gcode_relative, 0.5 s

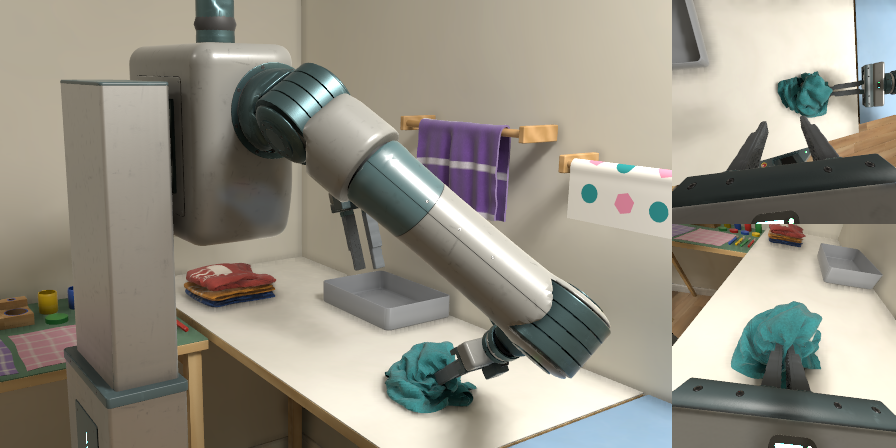R 483 -92 47, 1 79 -62, 100 -1 0, 8. L 448 119 233, 8 -26 -96, -1 -96 26, 60. Base. Camera -462 -1117 631, 54 81 -20, 83 -55 1

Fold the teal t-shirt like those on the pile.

T1 G91 G1 X-0.1 Y-2.8 Z16.1 A-1.5 B-0.2 C0.5 S6.1
